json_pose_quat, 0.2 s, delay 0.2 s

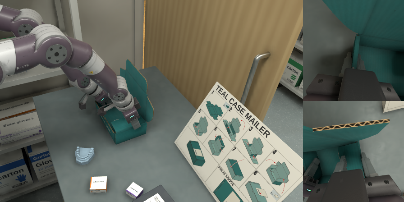R 590 -97 84, 33 15 -93, 1 -99 -16, 44. L 585 103 24, 62 3 -78, 0 -100 -4, 14. Base. Camera 266 -808 846, 38 67 -64, 89 -46 4
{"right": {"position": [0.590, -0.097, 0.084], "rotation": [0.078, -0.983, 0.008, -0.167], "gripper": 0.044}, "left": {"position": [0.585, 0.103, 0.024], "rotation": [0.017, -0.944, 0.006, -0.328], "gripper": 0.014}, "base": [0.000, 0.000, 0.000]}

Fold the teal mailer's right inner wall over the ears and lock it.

{"right": {"position": [0.593, -0.099, 0.067], "rotation": [0.035, -0.976, 0.003, -0.215], "gripper": 0.026}, "left": {"position": [0.584, 0.104, 0.021], "rotation": [0.023, -0.941, 0.007, -0.336], "gripper": 0.005}}
